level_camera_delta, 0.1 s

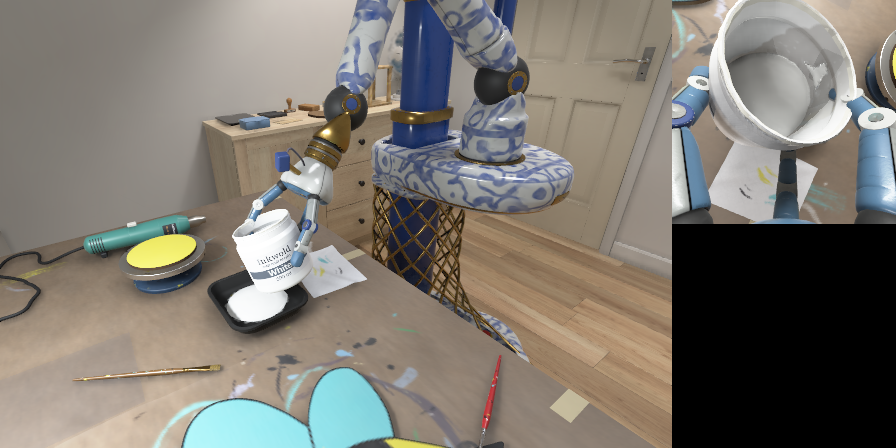R -102 300 528, -46 77 -44, -52 17 84, 92, tips 0 -74 149, 40 33 152, -29 23 154. Camera 400, -1 45 89, 100 3 0

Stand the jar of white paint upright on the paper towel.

R514495524500491513485t500527504i490483499m505484498
